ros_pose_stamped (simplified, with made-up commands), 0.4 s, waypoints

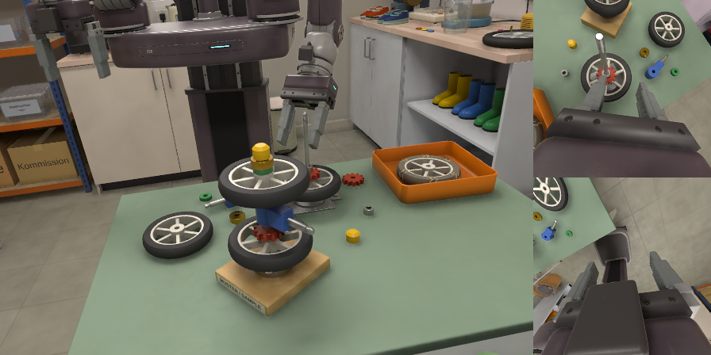R 348 -155 261, 0 0 -100, 0 -100 0, 94. L 346 249 111, 61 -23 -76, -37 -93 -1, 54. Camera 1057 308 394, -88 -16 -45, -13 99 -9
right_pose: {position: {x: 0.3482, y: -0.1553, z: 0.2612}, orientation: {x: 1.000, y: 0.000, z: -0.001, w: 0.001}}
right_gripper: {position: 0.0940}
left_pose: {position: {x: 0.3462, y: 0.2487, z: 0.1107}, orientation: {x: 0.922, y: -0.176, z: 0.340, w: 0.061}}
left_gripper: {position: 0.0538}

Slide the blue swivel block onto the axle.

right_pose: {position: {x: 0.3493, y: -0.1555, z: 0.2607}, orientation: {x: 1.000, y: 0.000, z: 0.000, w: 0.001}}
left_pose: {position: {x: 0.3630, y: 0.1728, z: 0.0956}, orientation: {x: 0.890, y: -0.300, z: 0.328, w: 0.105}}
